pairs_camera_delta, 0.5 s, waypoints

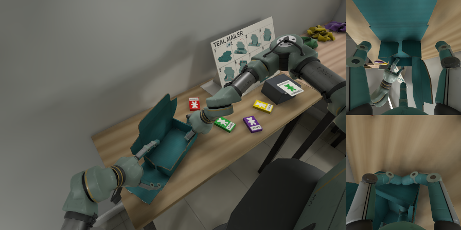R 73 71 825, -32 43 84, 37 88 -30, 6, tips 0 -11 130, 7 0 128, -13 9 131. L -85 166 663, 43 1 90, -90 12 43, 142, tips 0 82 147, 71 -41 146, -70 -41 147. Base. Camera 675, -4 -67 -74

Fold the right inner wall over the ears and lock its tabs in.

R: position x=+0 y=+0 z=+0 rotation rx=+0.1 ry=-0.1 rz=-0.1 grip=-6 thumb thumb_x=+0 thumb_y=+5 thumb_z=-4 index index_x=-6 index_y=+0 index_z=-4 middle middle_x=+12 middle_y=-8 middle_z=-10 | L: position x=+14 y=-8 z=-21 rotation rx=-5.6 ry=-3.1 rz=+1.5 grip=-18 thumb thumb_x=+0 thumb_y=-13 thumb_z=+0 index index_x=-12 index_y=+7 index_z=+0 middle middle_x=+10 middle_y=+6 middle_z=+0 | base forward=+0 left=+0 turn_left=+0.0
